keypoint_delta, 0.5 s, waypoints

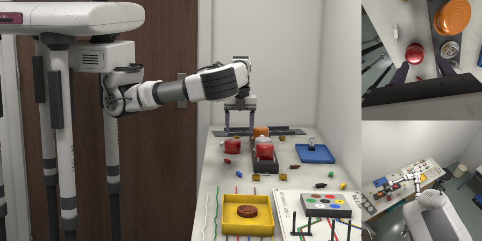R 204 447 1687, 1 100 -1, 100 -1 -9, 70. Base. Camera 1389, 0 24 97, 100 0 0

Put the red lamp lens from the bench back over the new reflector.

R477519502496499498505500501 B499500500
